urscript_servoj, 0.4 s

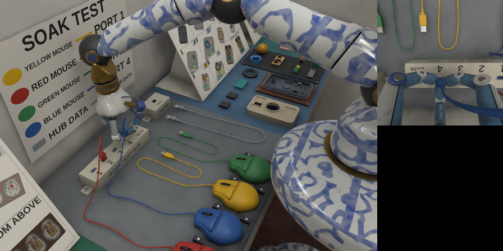R joints 8 71 39 59 -39 71 -31, 619 102 56, -16 -2 -99, 50 86 -10, 8, tips 0 -15 133, 11 10 132, -6 3 128. Torso joints 585. Base. Camera 131 616 675, 37 -66 -65, -87 -49 0
servoj([0.1355, 1.2366, 0.6856, 1.0324, -0.6723, 1.2436, -0.5373])
rq_move(241)
set_thumb([0.000, -0.015, 0.133])
set_index([0.011, 0.010, 0.132])
set_middle([-0.006, 0.003, 0.128])
set_torso([0.585])
set_base([0.000, 0.000, 0.0000])

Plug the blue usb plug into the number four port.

servoj([0.1502, 1.2506, 0.7021, 1.0180, -0.6662, 1.2433, -0.5892])
rq_move(255)
set_thumb([0.000, -0.010, 0.131])
set_index([0.007, 0.001, 0.127])
set_middle([-0.007, 0.004, 0.129])
